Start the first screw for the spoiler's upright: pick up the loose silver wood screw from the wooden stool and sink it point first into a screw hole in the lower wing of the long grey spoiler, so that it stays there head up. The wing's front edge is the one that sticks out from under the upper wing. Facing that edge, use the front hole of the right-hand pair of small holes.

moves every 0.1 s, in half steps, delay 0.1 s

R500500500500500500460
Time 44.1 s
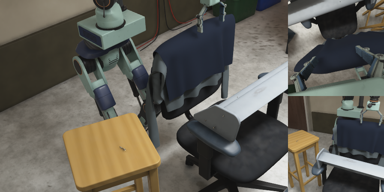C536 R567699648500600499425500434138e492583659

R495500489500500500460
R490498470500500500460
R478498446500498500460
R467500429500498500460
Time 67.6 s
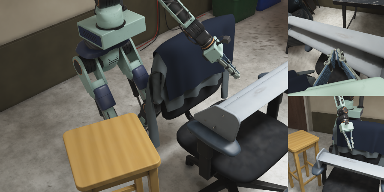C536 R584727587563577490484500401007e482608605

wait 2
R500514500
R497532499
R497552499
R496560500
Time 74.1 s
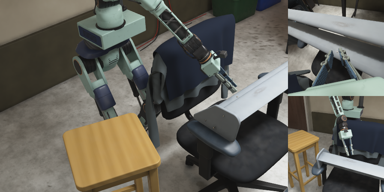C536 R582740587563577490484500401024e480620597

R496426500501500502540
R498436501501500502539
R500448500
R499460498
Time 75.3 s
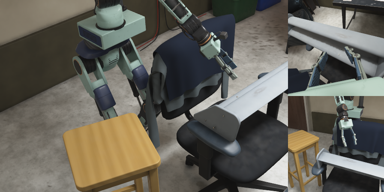C536 R581722587563577490484500401070e478604608

hold
hold
hold
hold
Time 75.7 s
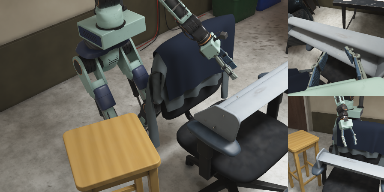C536 R581722587563577490484500401070e478604608

done
